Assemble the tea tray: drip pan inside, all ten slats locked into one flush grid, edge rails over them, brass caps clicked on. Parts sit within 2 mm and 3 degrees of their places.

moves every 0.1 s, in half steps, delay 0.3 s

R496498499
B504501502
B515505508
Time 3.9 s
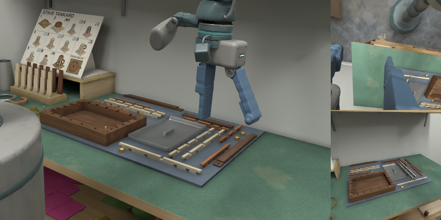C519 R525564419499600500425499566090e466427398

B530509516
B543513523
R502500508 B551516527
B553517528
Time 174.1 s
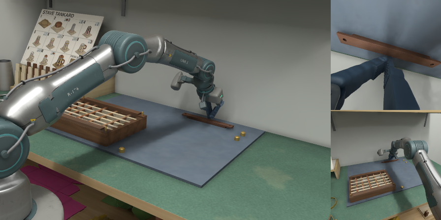C519 R556624592528585544417499556000e473545497

R472498462
R475498465
R483498476
hold
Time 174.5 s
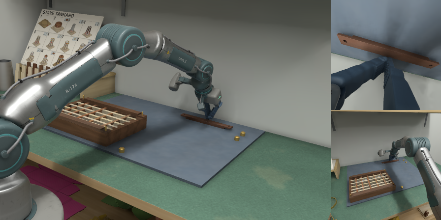C519 R554624588529585544417499556000e471539494

R498494499
R501484502
R500476500
R498480499
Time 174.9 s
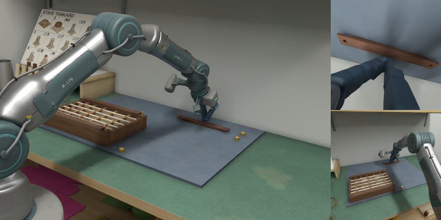C519 R550624583529585544417499556000e469533491

hold
hold
hold
R498484499500502500500
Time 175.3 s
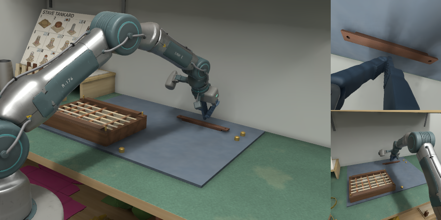C519 R550621583529585544417499556000e469532491

R497470497501508504500
R494464495506524513500
R494470493509540523526
R492478494513552530500
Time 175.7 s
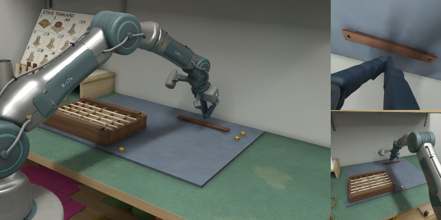C519 R550619584529585543418499557000e469532491

R491484492513560532500
R491490490513562532500
R489494491513562532500
R491498490513564532500
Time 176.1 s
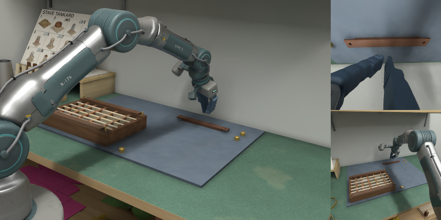C519 R549614583527587541441481578019e468530490

R491498492511564530500
R491498492510564528500
R491498492510564528500
R491502492510560526500
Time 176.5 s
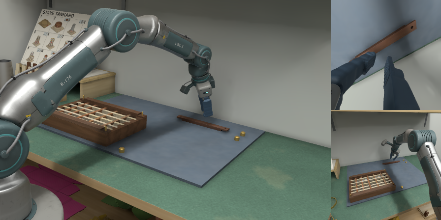C519 R548614581524590537488465593026e468530490

R491506492508552521500
R492510494506538515500
R494512495503524510500
R497508497501512504500
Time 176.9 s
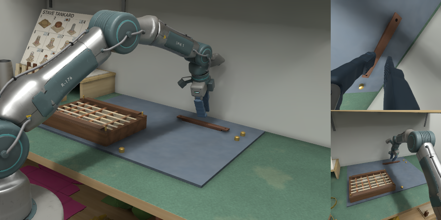C519 R547614579521592533537461585026e468531491

hold
hold
hold
R501506502
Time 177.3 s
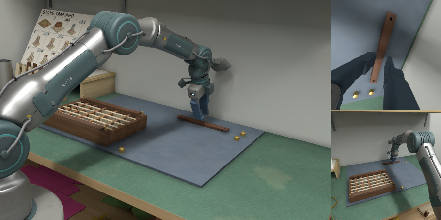C519 R546617579521593531552462577026e468532492

R502512506
R502518508
R500516508
R499518504
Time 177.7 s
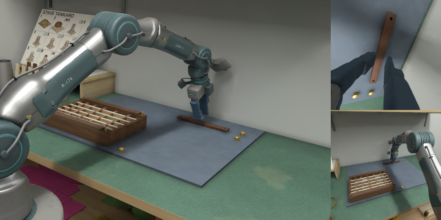C519 R546618579521593531552462577026e469532492

R499518502
R498514499
R498510499
R498506499
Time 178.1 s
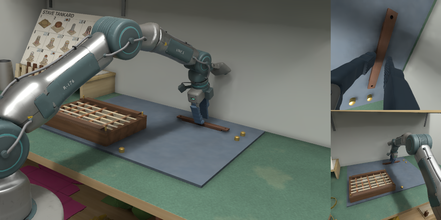C519 R547622581521593531552462577026e470536493

R498504499
R498502499
hold
hold
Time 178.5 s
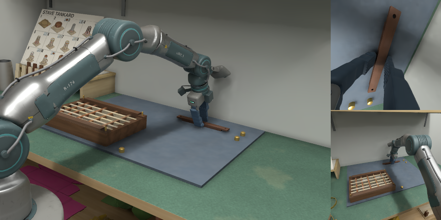C519 R547625581521593531552462577026e470537494

R497496497500500500474
hold
hold
hold
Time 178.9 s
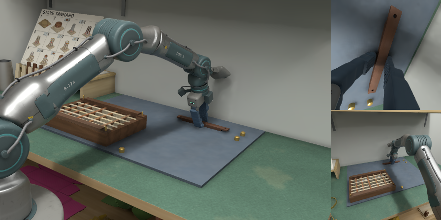C519 R547625581521593531552462577026e470537494

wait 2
R498482499
R495464497500498500500
R488438493500492500500
R473422487500486500500
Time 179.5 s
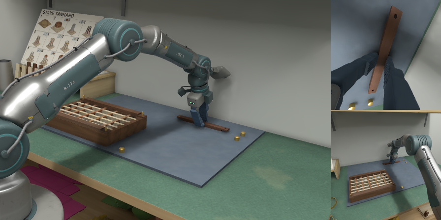C519 R547625580521593531552462577021e470537494

R447420474500470500500
R420432461500454500500
R405452452501444502500
R398472448499440502500
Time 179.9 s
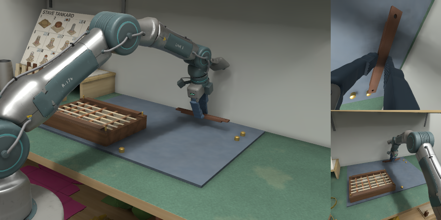C519 R544614579519593533548462579021e468531491

R393488447499438502500
R393494446499438502500
R393496446499436502500
R393498446499436502500
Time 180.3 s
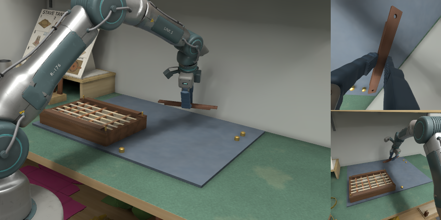C519 R526604570507592538515461591021e459514480

R393500446499436502500
R392500444497436503500
R392498442497436503500
R396500443499438502500
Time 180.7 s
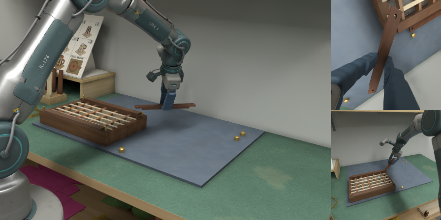C519 R504603559490592537473461588021e450504472

R406504448499444502500
R419512457497452503500
R449522473497470503500
R478528488498488501500
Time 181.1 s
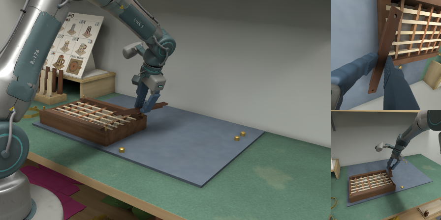C519 R482603548475592529437462567021e443499466

R494520495500496500500
hold
hold
hold
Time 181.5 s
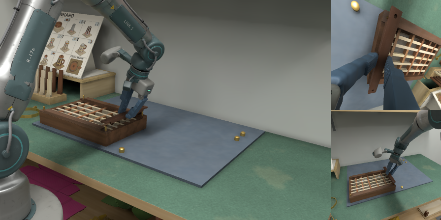C519 R471608542468592521423462552021e440497466

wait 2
R499498498
R501498498
hold
R500498500
hold
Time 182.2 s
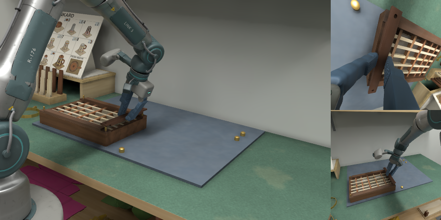C519 R471609542468592521423462551021e440498466

hold
hold
R498500499501500502500
R498504499503500503500
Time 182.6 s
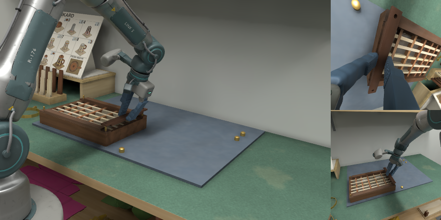C519 R471609542468592521423462551021e440498466

R498508499
R497508497
R498506499
R499506498
R499508498
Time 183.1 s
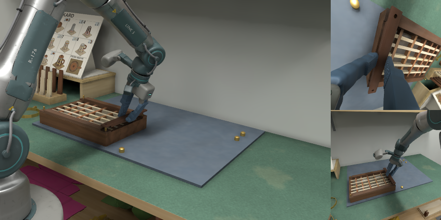C519 R471610542467592523424460551021e441498466

R499508498
R499506498
R499504498
R499502498
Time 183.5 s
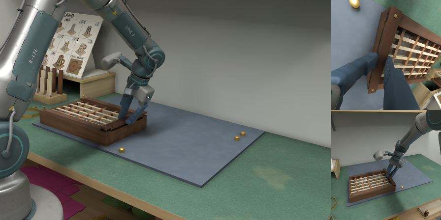C519 R471612542467592523424460551021e442499467

hold
hold
R498500499500500500510
R498500499500500500505
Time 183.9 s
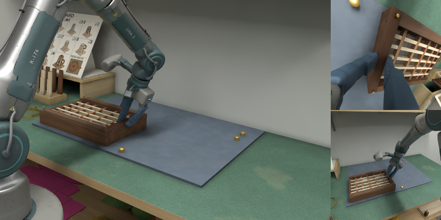C519 R471613542467592523424460551021e442499467

hold
hold
R500498500
R498498501
hold
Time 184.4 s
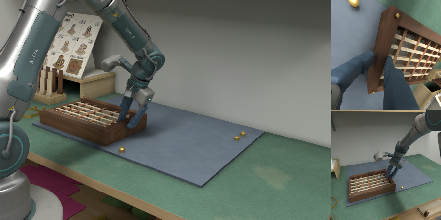C519 R471613542466591523424460551026e442499468

hold
hold
R498482499
R496468501499498498500
R492462517500484494500
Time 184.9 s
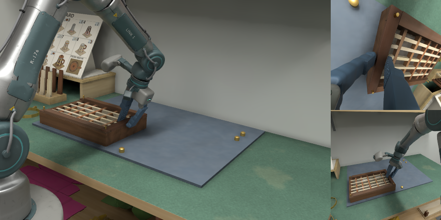C519 R471614542467592522424460551026e442499468

R488468537501466489500
R483482557500448485500
R480494568500438485500
R477500573500434485500
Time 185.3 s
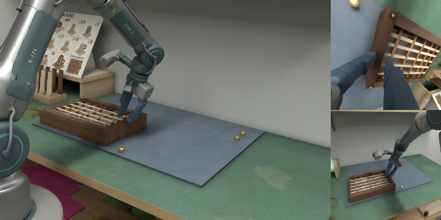C519 R470609543467592521421461547026e440498467

R479500573499432488500
R479498571497432490500
R479498571498432494500
R477498571497432497500
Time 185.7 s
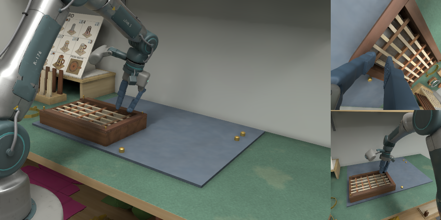C519 R467607557471595508405470510026e440504478

R479500573496432499500
R479502573494432502500
R481508570494434502500
R482524559495444504500
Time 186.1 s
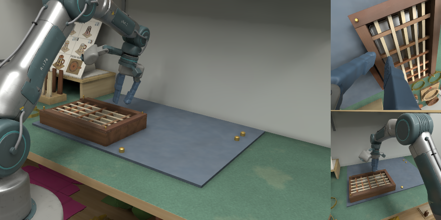C519 R462607572476597492411475462026e439515494

R486542546495456506500
R492546523497476503500
R497538505500492500500
R501518496
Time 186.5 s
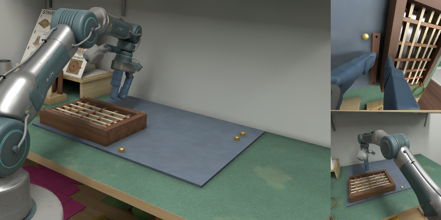C519 R458609587482596478438471427026e438536512

hold
hold
hold
hold
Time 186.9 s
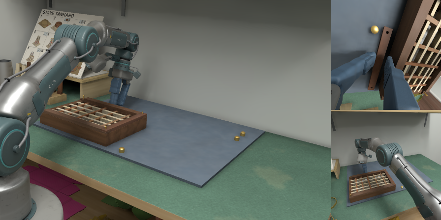C519 R457617591483595475447470421026e438545517

hold
R500496494
hold
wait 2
R500506494
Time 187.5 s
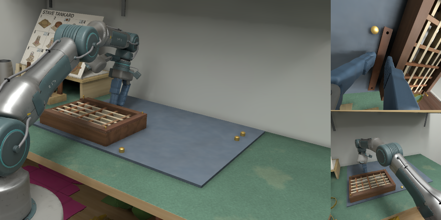C519 R457617591483595475447470421026e438544517

R498514492
R497518490
R497518490
R498518492
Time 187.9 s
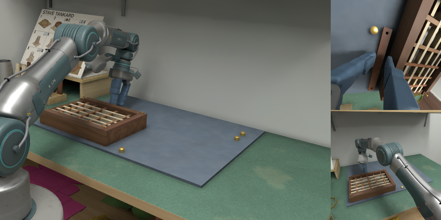C519 R457618590483595475447470421026e438544517

R499516496
R499514498
R501512498
R501508496
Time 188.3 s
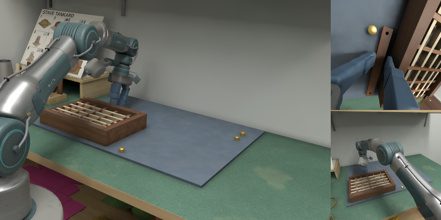C519 R457622589483595475447470421026e438543516

R501504496
hold
hold
R499498498500500500474
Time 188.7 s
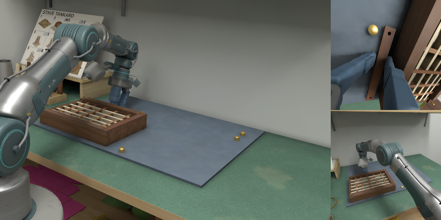C519 R457626589483595475447470421026e438544517

hold
hold
hold
hold
hold
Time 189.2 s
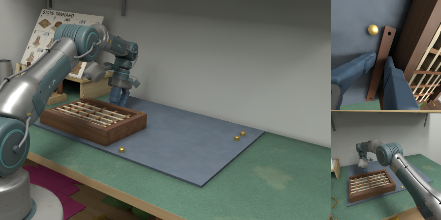C519 R457626589483595475447470421024e438544517

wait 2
R501478496
R501456496
R501428496
R497412497500496500500
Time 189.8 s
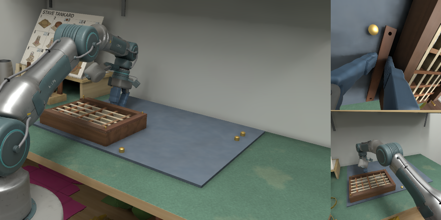C519 R457626589483595475447470421022e438544517

R486406496504484501500
R471418494506468500500
R458448491508450500500
R448478492508438498500
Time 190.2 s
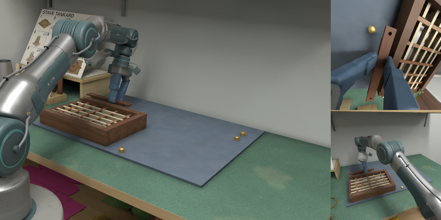C519 R456611589484595475449470419022e437541515

R443496491507432496500
R443496491505430496500
R443496491503430497500
R443496491501432498500
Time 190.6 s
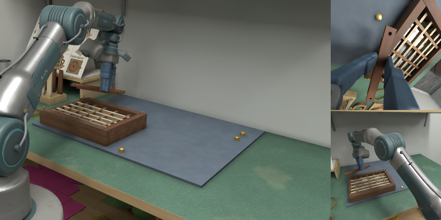C519 R447602588493597477483476404022e430532512

R443498491499432496500
R443496491499432496500
R443496491496432495500
R446498493492434494500
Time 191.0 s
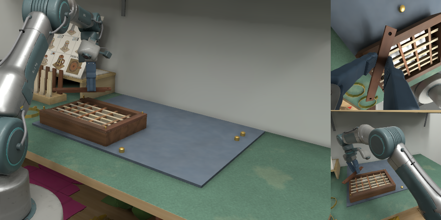C519 R435602587507597479532478408022e420524508

R452508493492444494500
R463522494493456496500
R480532495498476499500
R495534497
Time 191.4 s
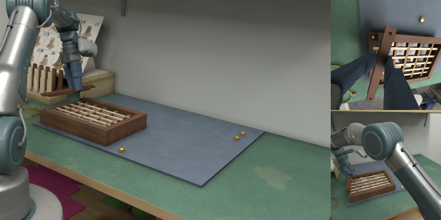C519 R423602586520596481571473435022e411520505

R501522496501500502500
R501506496
hold
hold
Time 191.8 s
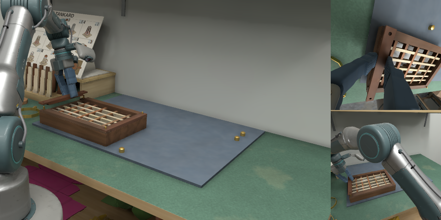C519 R420609586524595483579470447022e407520505

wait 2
R501500498499500496500
R502504499496500495500
R500506500
R501506498
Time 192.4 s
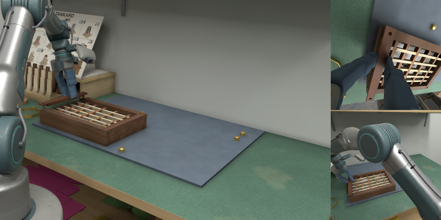C519 R420610585524596483579470447022e407520505

R501506498
R499506498
R499508498
R499506496
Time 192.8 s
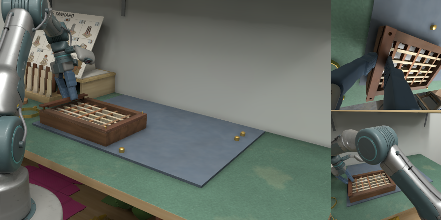C519 R420612586526595481579468448022e406522507

R499506496
R499506498
hold
hold
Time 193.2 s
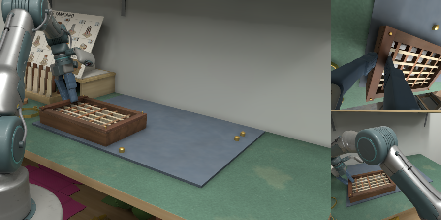C519 R420614586526595481579468448022e406523507

hold
R499498498500500500510
R499498498500500500505
hold
hold
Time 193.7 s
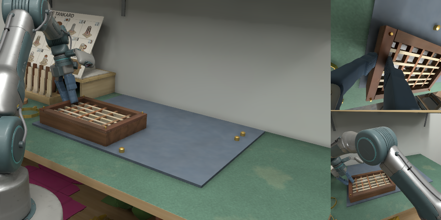C519 R419614586526595481579468448022e406523507

hold
R501500496
hold
R501498498
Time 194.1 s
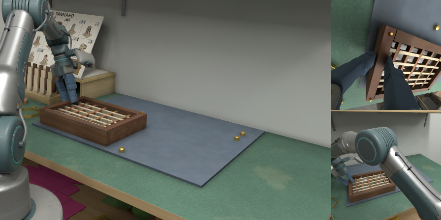C519 R420614586526595481579468448027e406523507

hold
R501496498502500499500
hold
hold
R501480498
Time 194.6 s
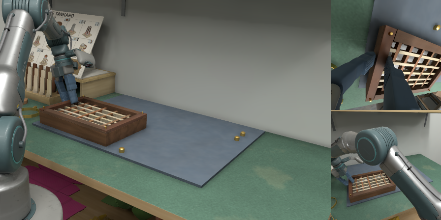C519 R420615586526595481579468448027e406523507

R506464498500502500500
R533452499502508501500
R564456498503516503503
R596468501506524505500
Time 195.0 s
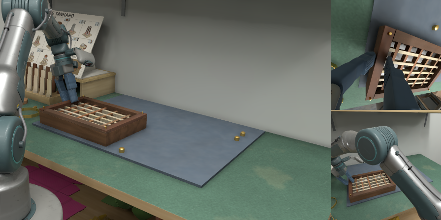C519 R420612586526595482579468448027e406522507

R615486502506530505500
R624496504506532505500
R624500504506532505500
R623506502506534505500
